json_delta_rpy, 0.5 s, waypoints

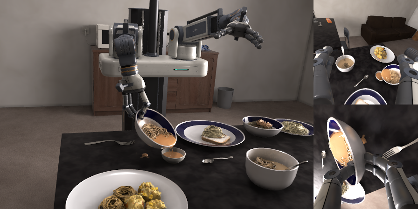R 684 -220 136, 17 18 -97, -65 -72 -25, 0, tips 0 -12 145, 12 3 145, -12 3 145. L 697 129 413, 85 -44 -29, -44 -89 9, 126, tips 0 75 145, 12 -74 147, -12 -74 147. Camera 1662 -424 483, -92 26 -29, 25 97 5

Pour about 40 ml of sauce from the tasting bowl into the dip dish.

{"right": {"position": {"x": -0.1, "y": 0.0, "z": 1.6}, "rotation": {"roll": 0.4, "pitch": -0.4, "yaw": 0.0}, "thumb": {"thumb_x": 0.0, "thumb_y": 20.9, "thumb_z": -11.9}, "index": {"index_x": 0.0, "index_y": -12.6, "index_z": -6.4}, "middle": {"middle_x": 0.0, "middle_y": -14.3, "middle_z": -7.2}}, "left": {"position": {"x": -1.2, "y": -0.2, "z": 0.0}}}
